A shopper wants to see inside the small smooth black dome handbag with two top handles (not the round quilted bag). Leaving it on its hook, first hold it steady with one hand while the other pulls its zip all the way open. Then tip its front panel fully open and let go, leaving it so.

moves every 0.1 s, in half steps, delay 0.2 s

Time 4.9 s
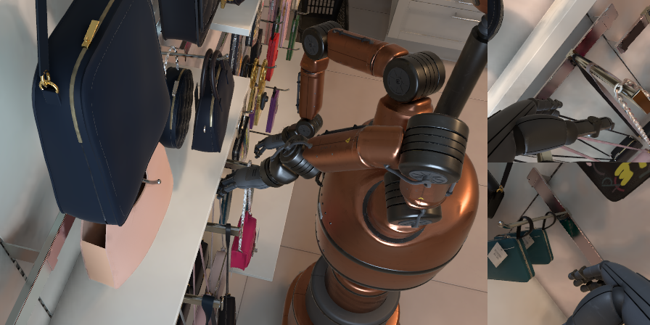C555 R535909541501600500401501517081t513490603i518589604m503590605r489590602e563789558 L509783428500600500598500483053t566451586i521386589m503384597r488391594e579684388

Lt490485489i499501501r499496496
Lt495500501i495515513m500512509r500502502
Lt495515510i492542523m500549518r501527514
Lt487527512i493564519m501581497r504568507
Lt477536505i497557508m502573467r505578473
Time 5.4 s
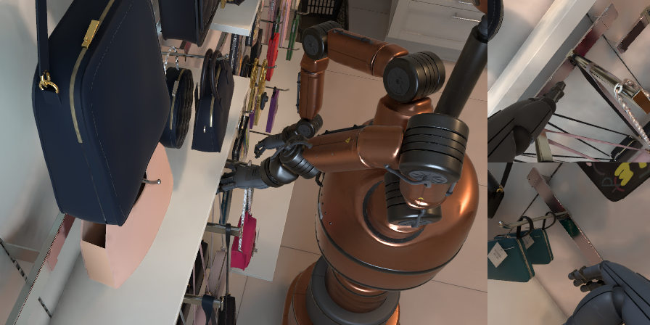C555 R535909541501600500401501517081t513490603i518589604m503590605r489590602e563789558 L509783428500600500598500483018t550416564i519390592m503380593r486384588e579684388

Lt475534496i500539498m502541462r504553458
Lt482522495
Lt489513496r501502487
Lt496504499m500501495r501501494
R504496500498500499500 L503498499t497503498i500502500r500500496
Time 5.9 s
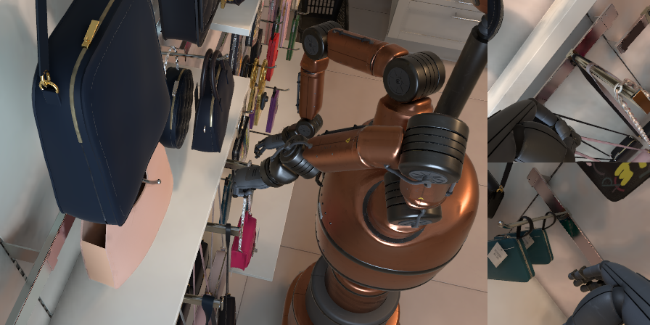C555 R535909541501600500401501517081t513490603i518589604m503590605r489590602e563789558 L509783428500600500598500483000t521459570i514457605m505463567r491466560e579684388

R514484498494502499500 L507494494497502497500
R528468496486506498500 L515486491494504495500
R544450490478510496500 L524474487490508493500
R556434484472510494500 L530462483489514495500
R558426478468510494500 L527452484489516499500
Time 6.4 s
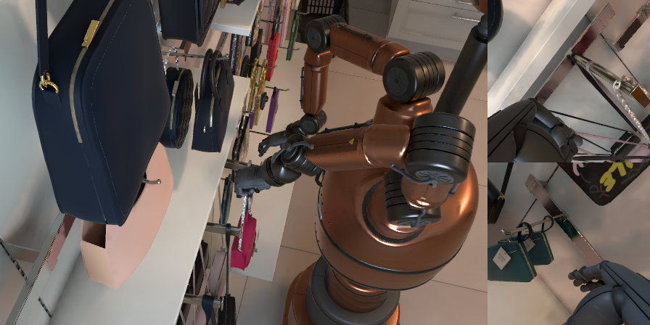C555 R541902539502599489402504521081t513490603i518589604m503590605r489590602e568783564 L512780426503600495598496480000t517463567i515461604m505464563r491466555e584684388

R554420474466508493500 L522446486490518507500
R543418469466504493500 L516444490491520511500
R534416465466502493500 L510446492493518515500
R525416461468500492500 L505450494495516515500
R516416457470496493500 L504452495494516517500
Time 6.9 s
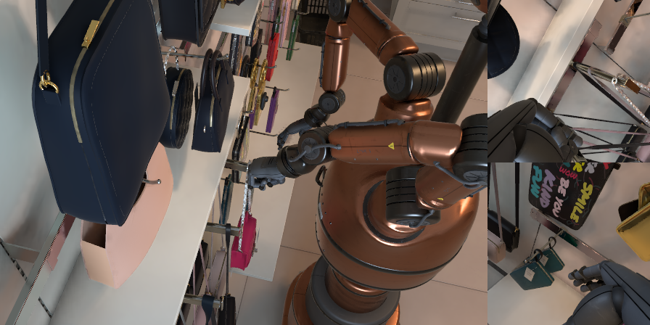C555 R554880530506591459404517524081t513490603i518589604m503590605r489590602e582764574 L517765422494599487593501464000t517463567i515461604m505464563r491466555e603684386

R506416454472494494500 L502454496496516518500
R499416453472492494500 L501456498498516519500
R494418451474490495500 L501456498498516519500
R489418451477490494500 L501456498495516520500
R485418451477490494500 L500458500495516520500
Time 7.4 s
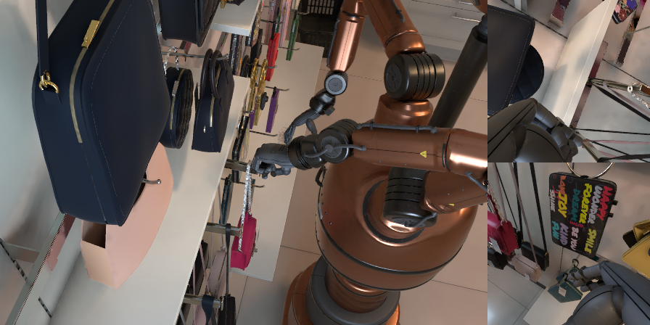C555 R556858519513578439405527513081t513490603i518589604m503590605r489590602e591751577 L517754421477596486586514451000t517463567i515461604m505464563r491466555e613687383

R483418450476490495500 L500460500498516519500
R482418452478492496500 L500460500498516519500
R482418452478492494500t500505501i500495501m500495500r500495500 L500460500498516519500
R482418452480492495500 L497460501498516519500
R482416454479492497500i500494501m500495500r500495500 L497462501497516521500
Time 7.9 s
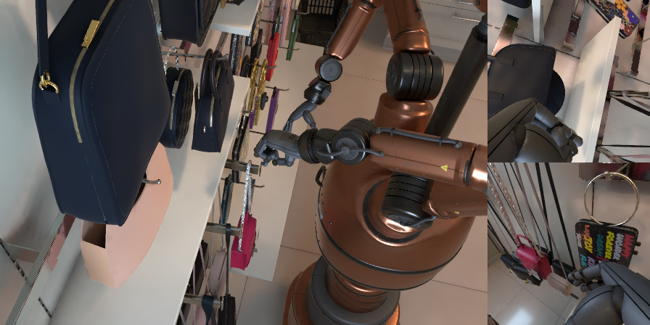C555 R551832504524561425406533497081t513491604i518588605m503589605r489589602e607746578 L517741421456589489572528437000t517463567i515461604m505464563r491466555e621693375

R483414457479494497500t500505500i500496500m500495500r500495500 L497464501495516520500
R484414458479494497500t500507501i500497500m500498500 L499464502496516518500
R485414460479496497500t500503500m500498500r500498500 L499464502498516519500
R485414460479498497500m500498500 L497464501498516519500
R484416462478498499500 L497466501498516519500
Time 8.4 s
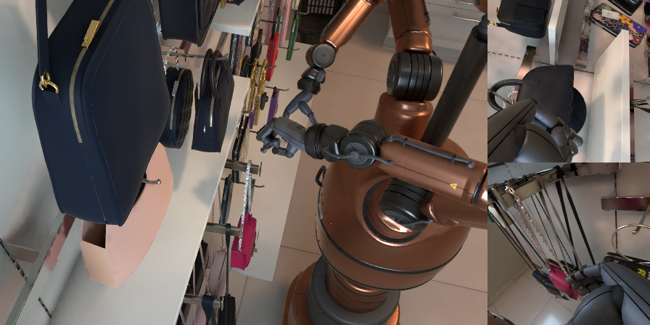C555 R547811493530547417407534486070t513499605i518581605m503582605r490581602e610746578 L516732422440580494557537427000t517463567i515461604m505464563r491466555e623698368

R484414464478498499500t500499500m500499500 L497468503498516519500
R483414466478500499500 L498468504498516519500
R485414466478502499500 L498468504498516519500
R484412468480504500500 L498468504498516519500
R481410469479504502500 L497468501498516519500
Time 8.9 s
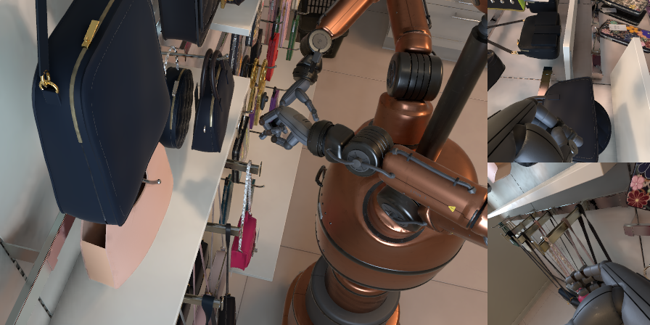C555 R543786483532530410408531478070t513498605i518580605m503581605r490581602e608746578 L515722423427568503538545419000t517463567i515461604m505464563r491466555e620706358

R478410470477506503500 L497470501498516519500
R476410471475510502500 L498470504497516521500
R473412472474512504500 L497470505497516521500
R471412476473514505500 L497472505498514519500
R468414479473516505500 L498472504498514519500
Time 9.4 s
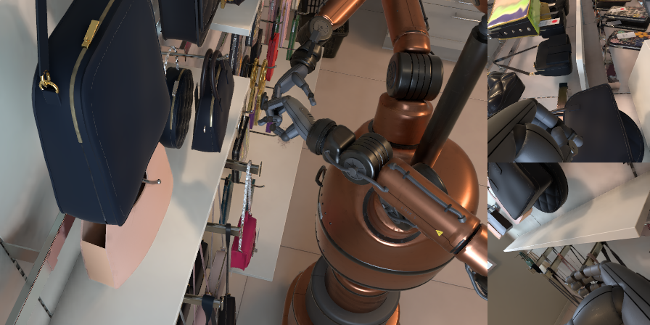C555 R536759474524509403405524479070t513498605i518580605m503581605r490581602e603745578 L513712424416552516513548413000t517463567i515461604m505464563r491466555e611717346

R467416480474518508500 L498472504497516521500
R464422483473520510500 L497472503498516519500
R462430487473522512500 L497474503498514519500
R459438492473524512500 L497474505497514521500
R460444495474526512500e457500489 L499474506497514521500
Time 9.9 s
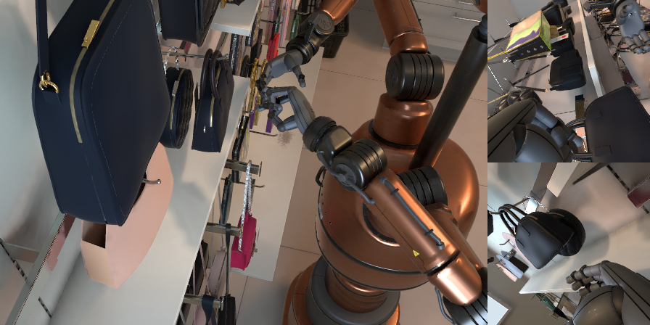C555 R527738469509489401401514489070t513498605i518580605m503581605r490581602e596745577 L513705426411538526494548412000t517463567i515461604m505464563r491466555e602725340

R462454496477524511500 L497476505498514519500
R469464497482522511500 L498480504499512517500
R476474500485516509500 L499484502499508513500
R487484500491510505500 L501490503499506506500
R496494500
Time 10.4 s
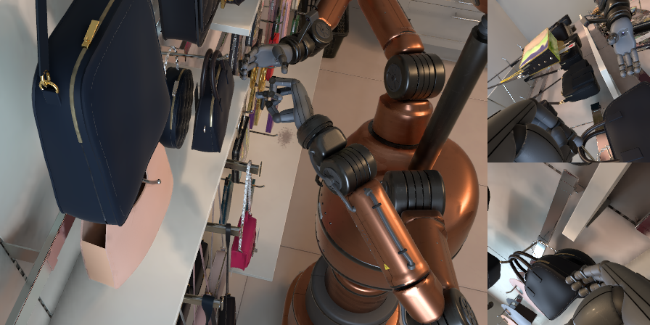C555 R516724468490469406400502510070t513498605i518580605m503581605r490581602e584746574 L512699427410522537475543413000t517463567i515461604m505464563r491466555e588735336

R500498500
L502498501
hold
hold
R489500499499502502500 L497500501499500502500
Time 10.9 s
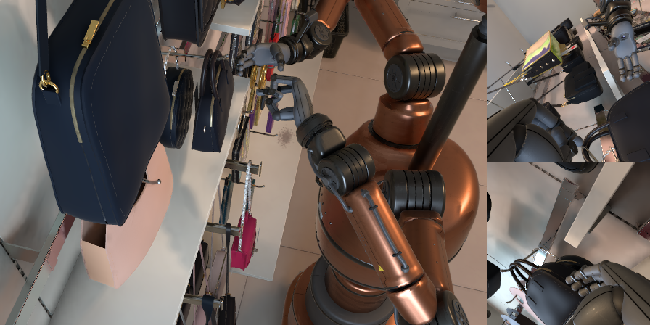C555 R515723468488466407401501512070t513498605i518580605m503581605r490581602e582746573 L512698428410521538473543414000t517463567i515461604m505464563r491466555e585737336

R475498502497506501500 L495500502
R454498503496510498500 L492500503
R437496502496512498500 L489500504
R433494498496514500500 L487502505
R441490490498514499500 L485502504502500501500
